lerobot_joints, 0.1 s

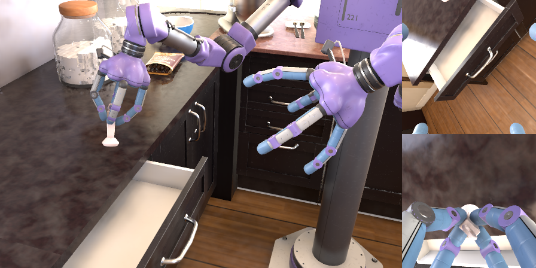R joints 42 22 78 53 -121 -98, 752 -486 1019, 38 -16 -91, -60 71 -37, 18, tips 0 -18 178, 15 0 178, -1 20 178, -14 0 177. L joints 51 -8 75 89 -130 78, 731 -5 1137, 17 -73 -67, -98 -16 -7, 195, tips 0 110 179, 110 0 179, 0 -110 179, -110 0 179. Camera 1448 279 1555, -71 -48 -51, -56 83 0
{"right_j1.pos": 42.2, "right_j2.pos": 22.4, "right_j3.pos": 78.1, "right_j4.pos": 53.4, "right_j5.pos": -120.7, "right_j6.pos": -98.5, "right_grip.pos": 9, "right_thumb_x.pos": 0.0, "right_thumb_y.pos": -17.9, "right_thumb_z.pos": 177.6, "right_index_x.pos": 14.6, "right_index_y.pos": 0.3, "right_index_z.pos": 177.7, "right_middle_x.pos": -0.8, "right_middle_y.pos": 19.6, "right_middle_z.pos": 178.2, "right_ring_x.pos": -14.3, "right_ring_y.pos": -0.3, "right_ring_z.pos": 177.3, "left_j1.pos": 50.6, "left_j2.pos": -7.9, "left_j3.pos": 75.3, "left_j4.pos": 88.5, "left_j5.pos": -130.2, "left_j6.pos": 78.2, "left_grip.pos": 100, "left_thumb_x.pos": 0.0, "left_thumb_y.pos": 109.8, "left_thumb_z.pos": 178.8, "left_index_x.pos": 109.9, "left_index_y.pos": 0.0, "left_index_z.pos": 178.8, "left_middle_x.pos": 0.0, "left_middle_y.pos": -109.9, "left_middle_z.pos": 178.8, "left_ring_x.pos": -109.9, "left_ring_y.pos": 0.0, "left_ring_z.pos": 178.8}

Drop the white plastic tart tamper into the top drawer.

{"right_j1.pos": 42.7, "right_j2.pos": 20.2, "right_j3.pos": 77.8, "right_j4.pos": 53.2, "right_j5.pos": -119.6, "right_j6.pos": -89.5, "right_grip.pos": 2, "right_thumb_x.pos": 0.0, "right_thumb_y.pos": -5.1, "right_thumb_z.pos": 170.6, "right_index_x.pos": -5.4, "right_index_y.pos": -1.5, "right_index_z.pos": 165.7, "right_middle_x.pos": 1.3, "right_middle_y.pos": -1.6, "right_middle_z.pos": 165.8, "right_ring_x.pos": 2.6, "right_ring_y.pos": 1.5, "right_ring_z.pos": 167.3, "left_j1.pos": 50.6, "left_j2.pos": -7.9, "left_j3.pos": 75.4, "left_j4.pos": 88.6, "left_j5.pos": -130.2, "left_j6.pos": 78.2, "left_grip.pos": 100, "left_thumb_x.pos": 0.0, "left_thumb_y.pos": 109.8, "left_thumb_z.pos": 178.8, "left_index_x.pos": 109.9, "left_index_y.pos": 0.0, "left_index_z.pos": 178.8, "left_middle_x.pos": 0.0, "left_middle_y.pos": -109.9, "left_middle_z.pos": 178.8, "left_ring_x.pos": -109.9, "left_ring_y.pos": 0.0, "left_ring_z.pos": 178.8}
